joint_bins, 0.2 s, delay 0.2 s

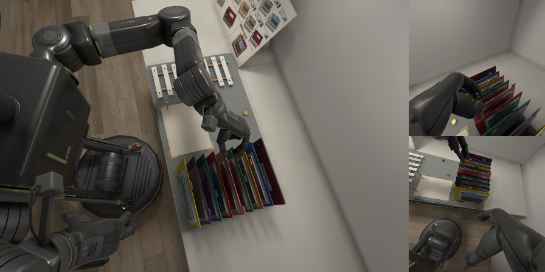R joints 131 64 -72 130 127 -102 84, 252 -190 1104, -43 22 -88, 90 -1 -44, 96, tips 15 -12 123, 23 106 124, 6 106 125, -10 40 66, -22 39 60. L joints 95 28 -67 105 60 -82 93, 538 -3 1038, 6 -50 -86, -99 -16 3, 14, tips 15 -33 124, 24 -61 125, 6 -61 126, -10 -40 66, -21 -39 59. Torso joints 214. Base. Camera 426 -155 1592, 6 33 -94, 99 8 9

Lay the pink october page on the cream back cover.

128 128 128 128 128 128 128 255 128 128 128 128 128 128 128 128 128 128 128 128 128 128 128 126 114 125 117 113 131 140 36 128 128 128 128 128 128 128 128 128 128 128 128 128 128 128 128 128 128 128
